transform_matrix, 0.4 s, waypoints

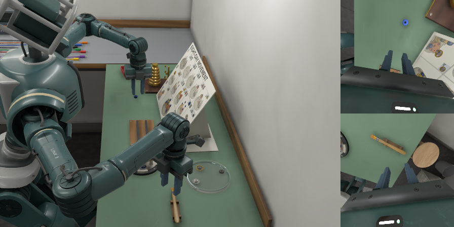R 400 -369 141, 0 0 -100, 56 -83 0, 40. L 384 285 78, 0 -1 -100, 100 7 -1, 26. Base. Camera 202 -1179 935, 18 82 -55, 98 -19 5
right matrix: 0.829 0.559 -0.002 0.400 0.559 -0.829 0.002 -0.369 -0.001 -0.003 -1.000 0.141; gripper: 0.040
left matrix: -0.065 0.998 -0.004 0.384 0.998 0.065 -0.015 0.285 -0.015 -0.005 -1.000 0.078; gripper: 0.026
base: 0.000 0.000 0.000

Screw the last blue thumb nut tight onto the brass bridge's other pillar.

right matrix: 0.829 0.559 -0.002 0.400 0.559 -0.829 0.001 -0.369 -0.001 -0.002 -1.000 0.141
left matrix: -0.460 0.888 -0.005 0.384 0.888 0.460 -0.012 0.358 -0.008 -0.010 -1.000 0.049
